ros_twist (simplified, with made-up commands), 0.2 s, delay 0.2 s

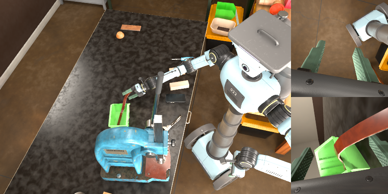R 554 -498 81, 92 -22 -32, -35 -9 -93, 100. L 335 303 288, 7 -8 -99, -71 -70 1, 51. Camera 797 441 1537, -20 -50 -84, -87 48 -8

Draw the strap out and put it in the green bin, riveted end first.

right_twist: {linear: {x: -0.005, y: -0.005, z: 0.000}, angular: {x: 0.00, y: 0.00, z: 0.00}}
right_gripper: {position: 0.100}
left_twist: {linear: {x: 0.000, y: 0.000, z: 0.000}, angular: {x: 0.00, y: 0.00, z: 0.00}}
left_gripper: {position: 0.051}
